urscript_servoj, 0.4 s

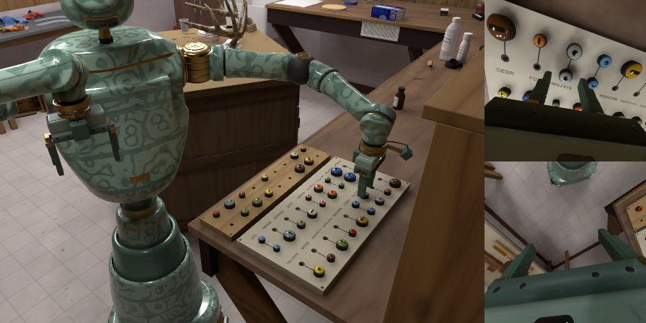R joints 115 38 -85 127 -105 116 -128, 325 -126 236, 0 0 -100, 0 100 0, 110. L joints 91 64 -100 61 -111 92 -4, 494 554 30, 0 -1 -100, 46 -89 1, 47. Torso joints 378. Base. Camera 1139 -138 699, -76 36 -54, 45 89 -3
servoj([2.0150, 0.6712, -1.4836, 2.2151, -1.8334, 2.0176, -2.2416]) # right
rq_move(0) # right
servoj([1.5843, 1.1176, -1.7426, 1.0629, -1.9457, 1.5997, -0.0675]) # left
rq_move(145) # left
set_torso([0.378])
set_base([0.000, 0.000, 0.0000])

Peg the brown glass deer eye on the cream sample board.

servoj([2.0175, 0.6713, -1.4820, 2.2144, -1.8318, 2.0195, -2.2428]) # right
servoj([1.6811, 1.3243, -1.7846, 1.4436, -2.0218, 1.6442, 0.3365]) # left
set_torso([0.377])
